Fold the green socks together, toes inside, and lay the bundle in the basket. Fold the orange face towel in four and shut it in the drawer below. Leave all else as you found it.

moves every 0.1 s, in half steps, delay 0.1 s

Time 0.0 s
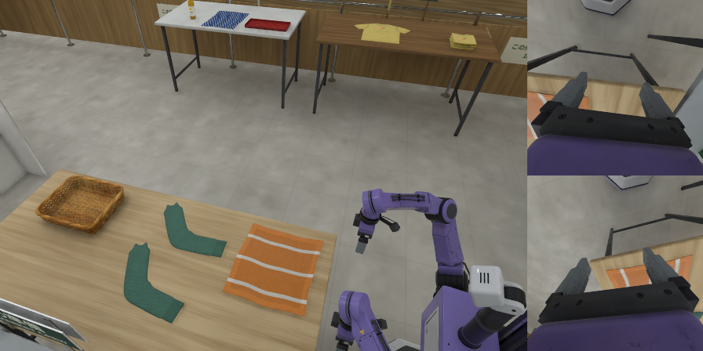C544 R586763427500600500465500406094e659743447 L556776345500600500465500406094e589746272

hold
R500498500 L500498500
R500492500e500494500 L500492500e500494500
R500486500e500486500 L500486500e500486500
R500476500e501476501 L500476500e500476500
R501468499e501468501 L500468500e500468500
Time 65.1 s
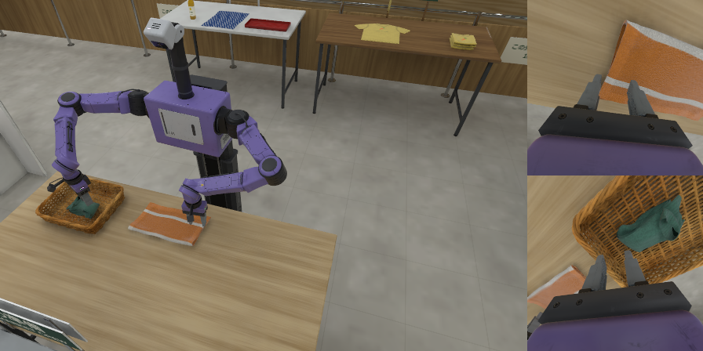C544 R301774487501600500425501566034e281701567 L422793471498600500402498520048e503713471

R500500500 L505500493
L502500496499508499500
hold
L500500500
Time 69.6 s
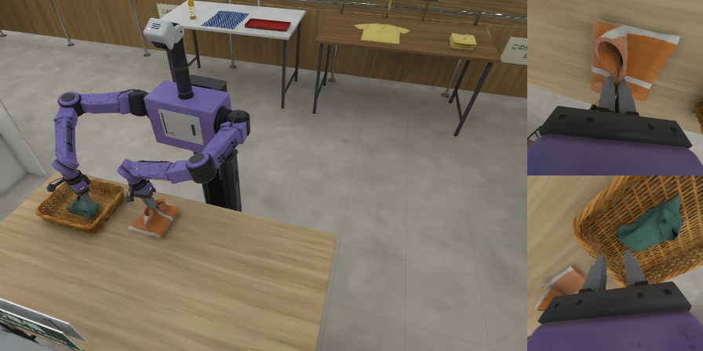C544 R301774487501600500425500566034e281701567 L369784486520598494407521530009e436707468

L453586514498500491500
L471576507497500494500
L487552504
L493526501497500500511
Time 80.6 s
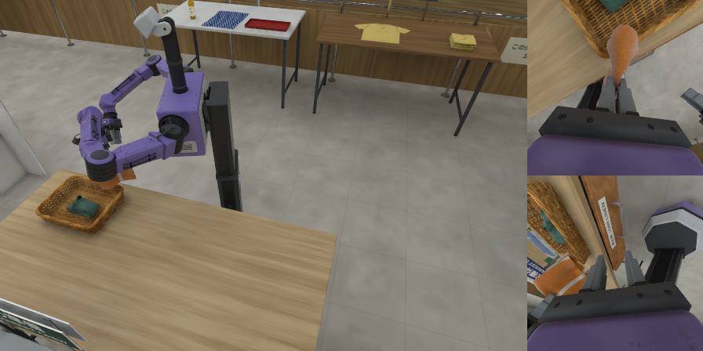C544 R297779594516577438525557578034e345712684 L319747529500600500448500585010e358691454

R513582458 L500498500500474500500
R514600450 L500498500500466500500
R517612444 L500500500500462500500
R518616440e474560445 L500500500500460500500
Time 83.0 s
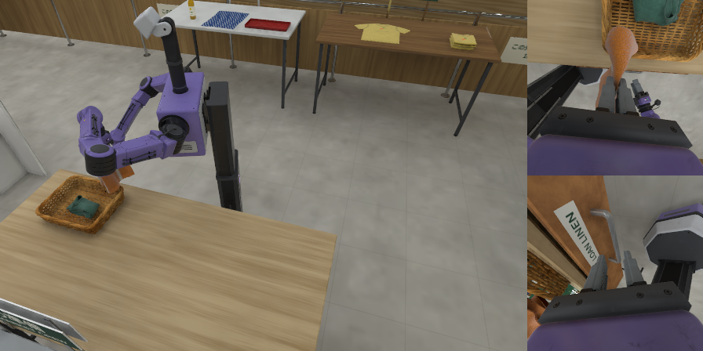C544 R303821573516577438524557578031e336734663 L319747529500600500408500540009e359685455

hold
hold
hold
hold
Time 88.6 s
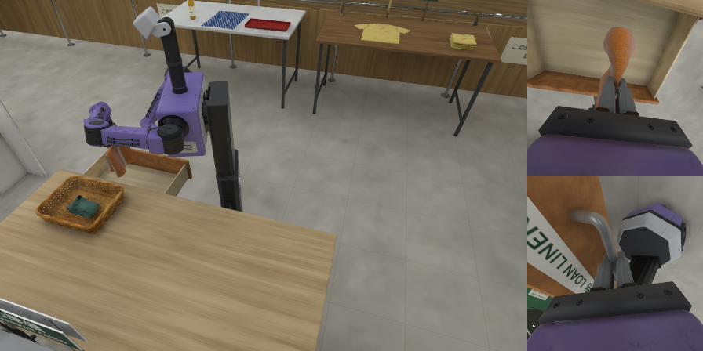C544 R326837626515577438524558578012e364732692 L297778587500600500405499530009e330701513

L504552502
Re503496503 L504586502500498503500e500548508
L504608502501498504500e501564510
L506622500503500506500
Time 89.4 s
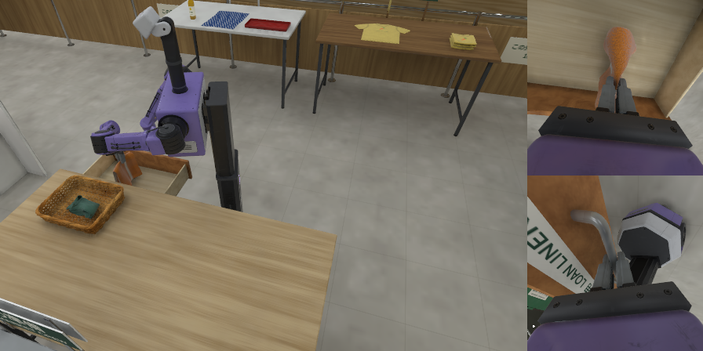C544 R326837626515577438524558578012e364732692 L299807587495600501405495530009e331715516

L595560473510500534500e499498466
L605550472511500533500e500502473
L605550472509500527500e504520483
L599556475506500519500
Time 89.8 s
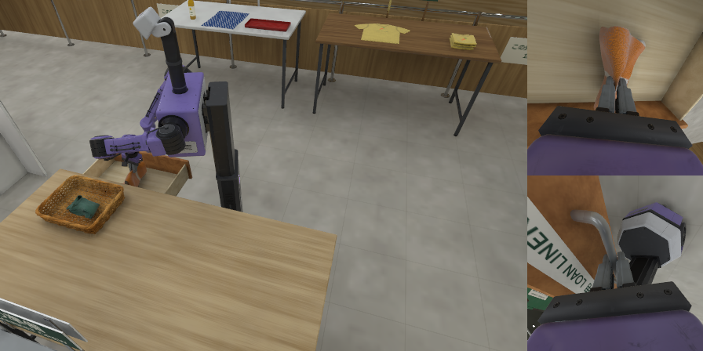C544 R326837626515577438524558578012e364732692 L314819582476597507408475529009e331717511

L589562478504500510500
L574568481
L562568484
L544562489500500503500e517554504
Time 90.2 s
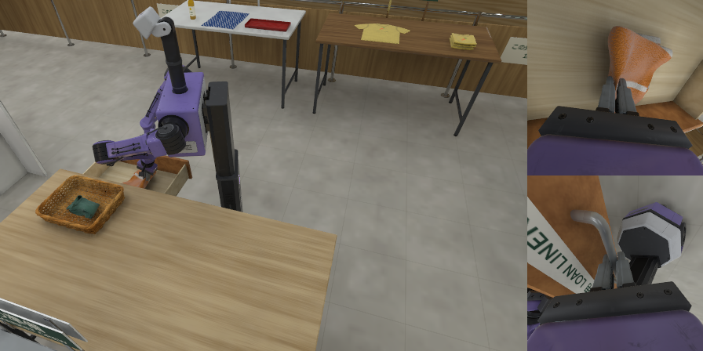C544 R327837626516577438524558578012e364732692 L330830577468594510410467528009e332724510

L531554493
L520536495
L514516498500500500513
L511504498
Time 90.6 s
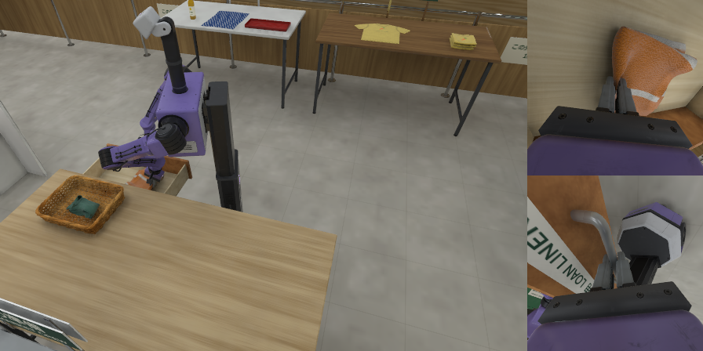C544 R327837626516577438524558578012e364732692 L336839576467594511411465528009e335732511

L514498498499500499528
L516490496
L516478496499500499500
L511454498498500491500
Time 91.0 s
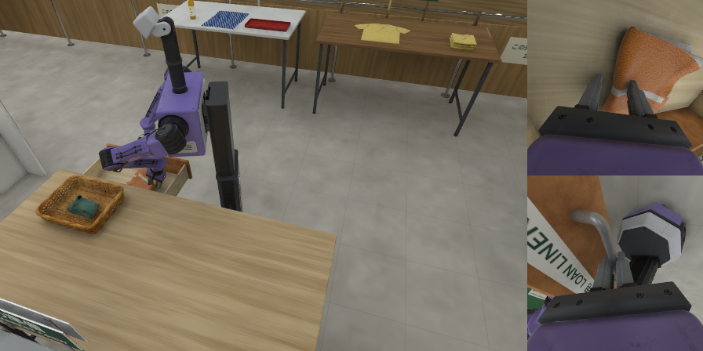C544 R327837626516577438524558578012e364732692 L338840575467594510410466528047e335732511

L506426500495500480500
L501400501490500468500e477412481
L500382500487500463500e480400478
L501374501488500460500e487404477
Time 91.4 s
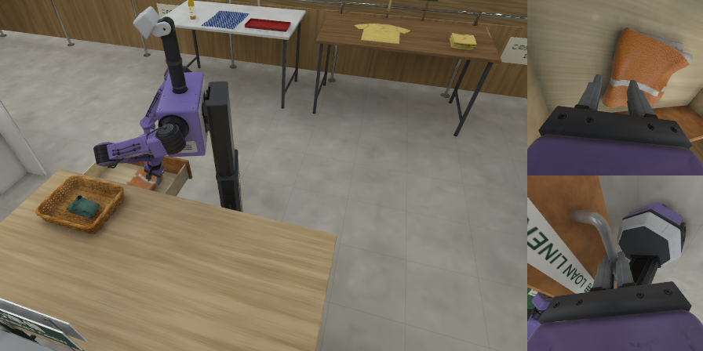C544 R327837626516577438524558578012e364732692 L339829574476597508408475529047e332722509

L503380503489500461500e493414477
L504416504493500471500e498448483
L504456504
hold
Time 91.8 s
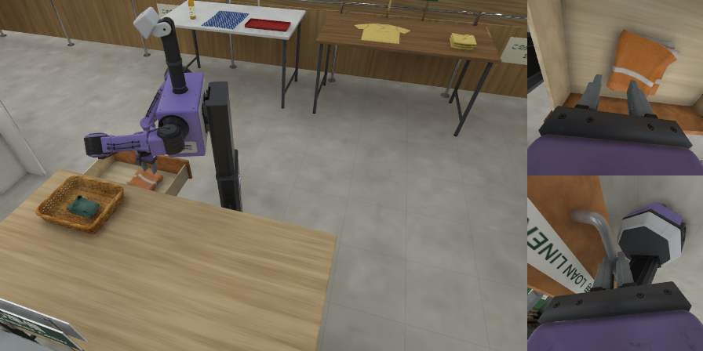C544 R327837626516577438524558578012e364732692 L339809574497600501405497530047e330708505

hold
hold
R503502497 L501466501
R498502483 L500434500
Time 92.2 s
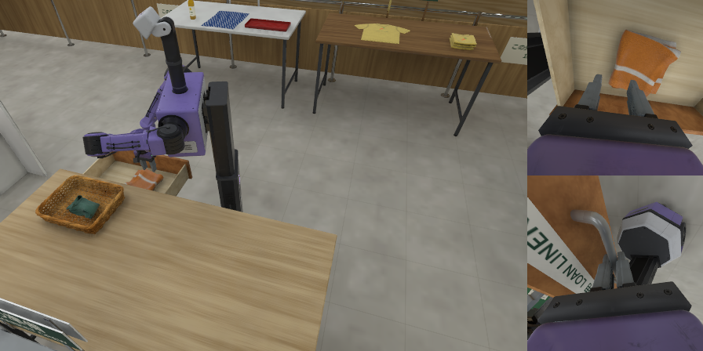C544 R327837626516577438524558578012e364732692 L339808574500600500405500530047e330707504

R490502460 L500402494e507434478
R485502433 L501392483e512430462
R475502401 L500388467e518428446
R468502380 L498390450e527428435
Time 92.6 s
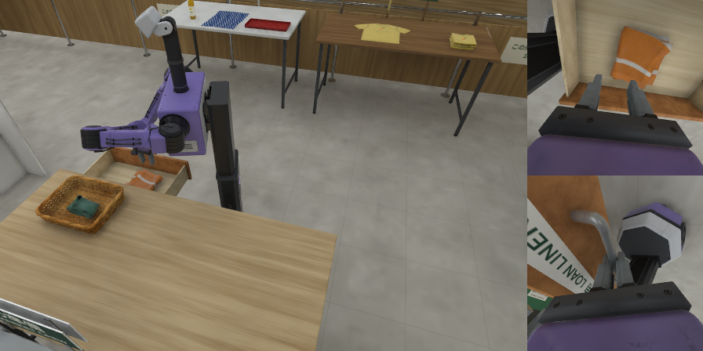C544 R326837623516577439524557578012e361733690 L340794574499600500405499530047e331698501

R465502367 L500398438e534432425
R463502365e444534430 L501406434e540440420
R463502365e445532423 L500422441e540454428
R463502365e448530420 L499442452
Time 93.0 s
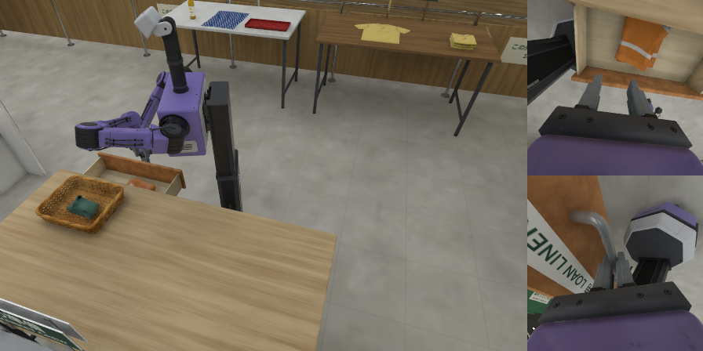C544 R320837604517578439525556579012e352737681 L340775565499600501405499530047e336686488

R463502365e450528413 L499466469
R463502368e454526409
R466502374e462522408
R468502385e468520412
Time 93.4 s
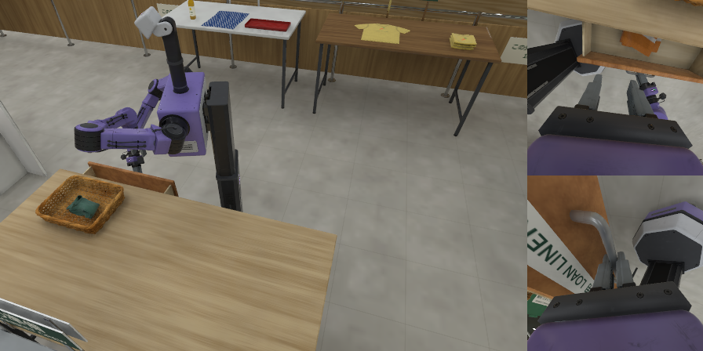C544 R313837583517578439525556579012e343741667 L340768559499600501405499530047e341682480

R473502403e479518424
R478502420
R483502434
R485502443
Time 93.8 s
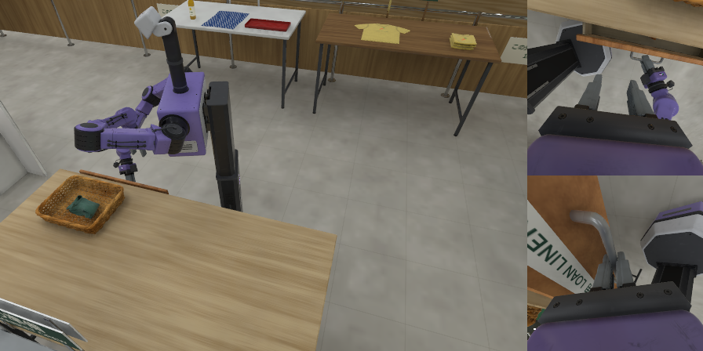C544 R308837567517578439524556579012e338744654 L340767559500600500405500530047e341681481

R485502448
R488502454
R492502464
hold
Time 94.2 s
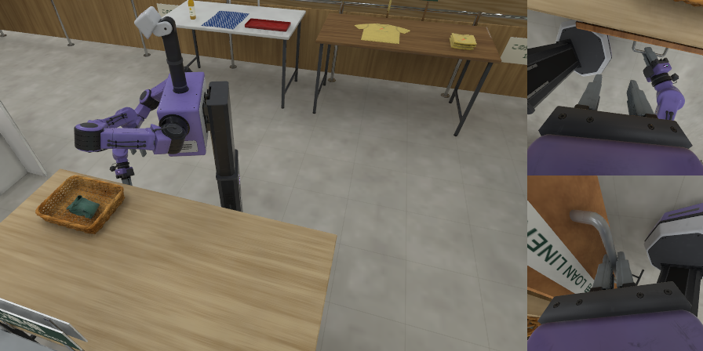C544 R306837560517577439524557579012e336745647 L340768559500600500405500530047e340681481

hold
hold
hold
hold
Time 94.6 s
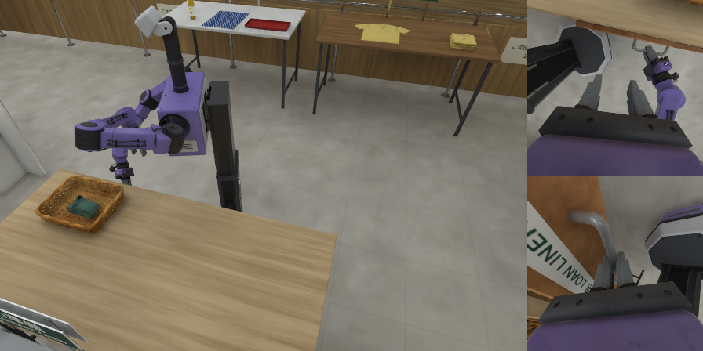C544 R306837560517578439524556579012e336745647 L340767559500600500405500530047e340681481

hold
L495502491
L492502488
hold
L495502491
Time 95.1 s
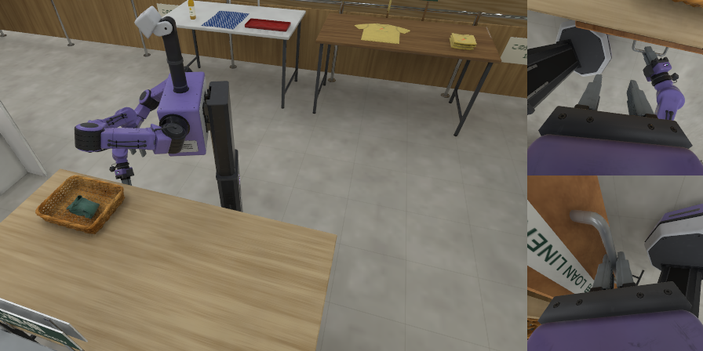C544 R306837560517578439524556579012e336745647 L340768559500600500405500530047e341682480

hold
L497502494
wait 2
R498502489
R500500500499500501510
R501498504
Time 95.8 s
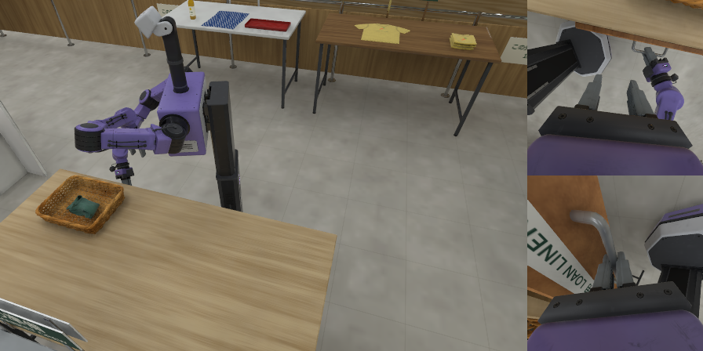C544 R306837560517578439524556579012e336745647 L340768558500600500405500530047e341682480

R500492508499500501515
R496476525
R491456541
R488438557 L500500503
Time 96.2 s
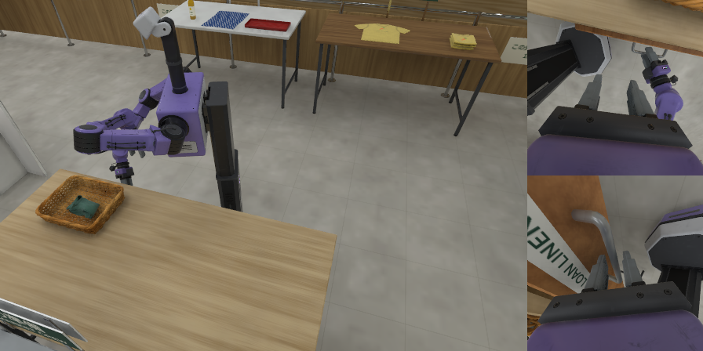C544 R306836561516578439524557579029e336743650 L339768557500600500404500530047e341682479

R487426566499500499511
R486420573
R487422572499500499520e514452574
R490434560e516460562
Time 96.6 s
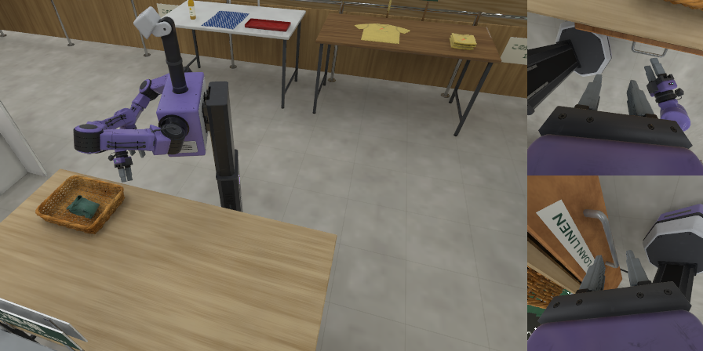C544 R304824572516577438524557578040e336735662 L339768558500600500405500530047e341682480

R492450545e515476543 L501500499
R495470527
hold
hold
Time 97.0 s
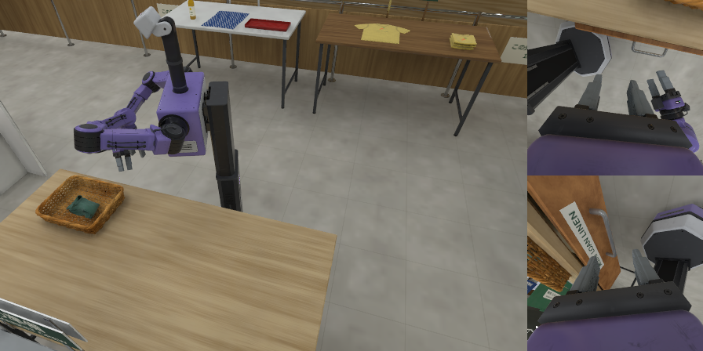C544 R302815581516577438524558578060e339729671 L339768558500600500405500530047e341682480

hold
hold
hold
hold
